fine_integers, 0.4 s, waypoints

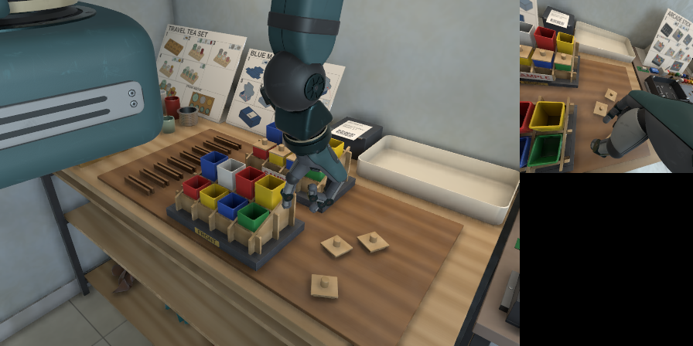R 406 1 141, -20 30 -93, 83 -44 -33, 21, tips 15 22 124, 15 73 125, 6 44 75. Base. Camera 19 -326 498, 57 64 -51, 75 -67 0
40623,61,14057,-23958,-13911,381,2127,1528,2237,12436,1545,7346,12528,585,4381,7475,0,0,0

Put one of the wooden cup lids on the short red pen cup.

39419,-5995,9867,-23320,-21310,1435,1164,1518,3049,12282,1584,6277,12377,603,4379,7320,-2,1,0
